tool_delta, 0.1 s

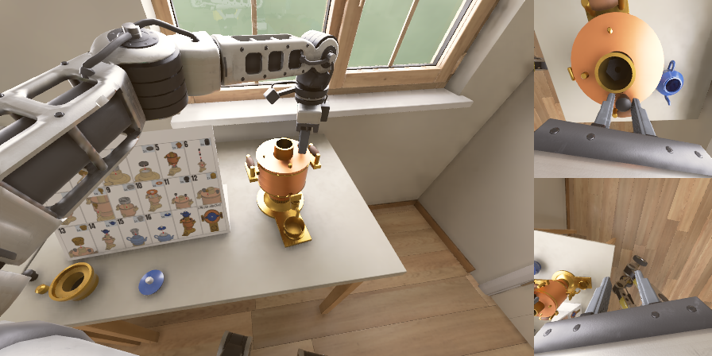R 367 160 133, 0 100 0, 53 0 -85, 42. L 93 311 420, 1 100 0, 13 0 99, 29. Base. Head 11 46. Camera 524, 0 72 69, 100 0 0

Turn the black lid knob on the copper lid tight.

L500500500500500496500 B500500500
